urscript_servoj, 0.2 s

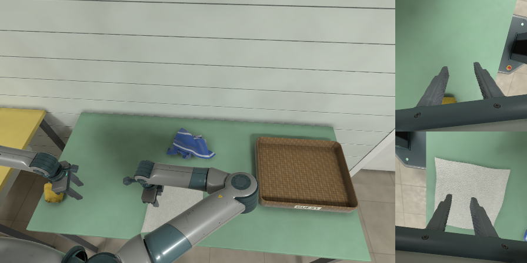R joints 87 55 -104 137 77 -80 -6, 411 -249 180, -1 0 -100, 100 -1 -1, 40. L joints 76 39 -94 133 73 -82 24, 421 117 163, 0 -11 -99, -95 -32 3, 56. Torso joints 812. Base. Camera 44 -484 1228, 58 8 -81, 10 -99 -2
servoj([1.5194, 0.9646, -1.8153, 2.3991, 1.3406, -1.4014, -0.1049]) # right
rq_move(175) # right
servoj([1.3272, 0.6802, -1.6335, 2.3244, 1.2694, -1.4350, 0.4160]) # left
rq_move(144) # left
set_torso([0.812])
set_base([0.000, 0.000, 0.0000])

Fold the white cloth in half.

servoj([1.5184, 0.9646, -1.8155, 2.4009, 1.3383, -1.4006, -0.1027]) # right
servoj([1.4007, 0.4788, -1.6686, 2.2856, 1.3361, -1.5276, 0.2873]) # left
set_base([0.000, 0.000, -0.0005])
